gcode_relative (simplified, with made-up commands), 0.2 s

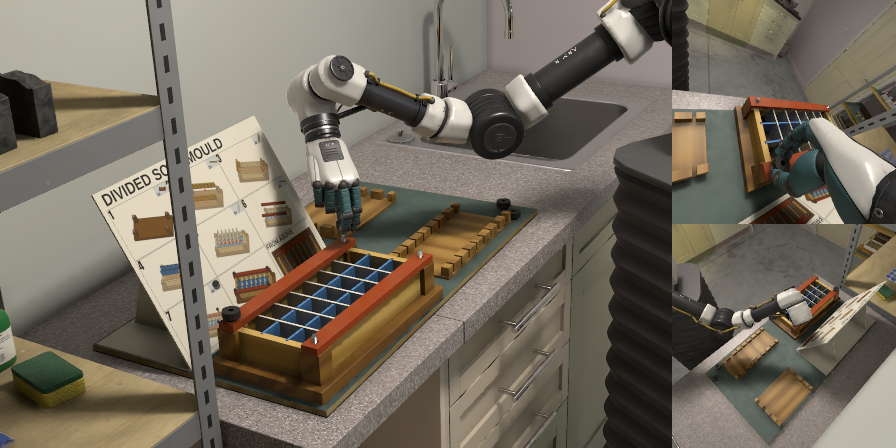R 545 -298 129, 0 0 -100, 18 98 0, 17, tips 15 29 124, 24 60 125, 6 62 125, -10 43 56, -22 42 51. Base. Camera 1240 1172 815, -39 -84 -39, -90 44 -6

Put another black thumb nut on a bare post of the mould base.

G91 G1 X0.6 Y-0.8 Z-4.3 A0.0 B0.0 C0.0 S2.9
